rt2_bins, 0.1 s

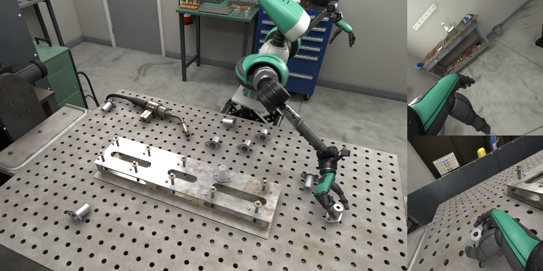R 465 -657 51, 69 -51 -50, -60 -80 -1, 33, tips 15 14 124, 16 80 126, 6 44 69, -10 40 62, -22 40 57. L 367 469 226, 0 0 -100, -100 0 0, 96, tips 15 12 123, 21 -106 124, 4 -106 125, -13 -107 122, -28 -104 102. Base. Camera 254 -1409 916, -30 71 -64, 92 39 0

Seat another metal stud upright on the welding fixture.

0 128 128 128 131 133 128 168 128 128 128 128 128 128 128 128 129 128 128 129 128 128 128 128 128 128 128 128 128 0 128 128 128 128 128 128 128 128 128 128 128 128 128 128 128 128 128 128
